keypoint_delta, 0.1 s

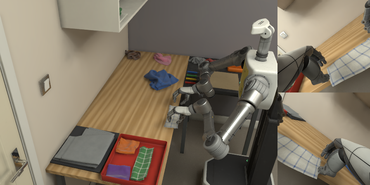R 291 1136 1705, -33 94 7, -91 -34 23, 35, tips 14 25 134, 25 76 135, 7 76 135, -11 77 131. L 236 1136 1486, -33 94 9, 91 34 -23, 36, tips 14 -25 134, 25 -77 135, 6 -77 136, -11 -77 131. Base. Camera 1195, 0 53 85, 100 0 0

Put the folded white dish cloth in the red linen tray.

R521507494482497508478483509t500500500i500500500 L520506495481499502477485504t500500500m500500501 B500500500
